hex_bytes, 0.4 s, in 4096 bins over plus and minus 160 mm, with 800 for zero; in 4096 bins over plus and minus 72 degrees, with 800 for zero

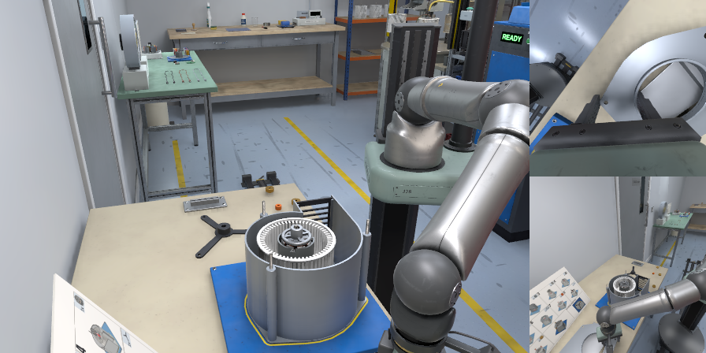R 191 564 421, 0 100 0, -48 0 -88, 64. Base. Camera 586, -1 42 91, 100 2 0

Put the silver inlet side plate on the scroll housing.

7EE7FF75B8008007E282E800800800
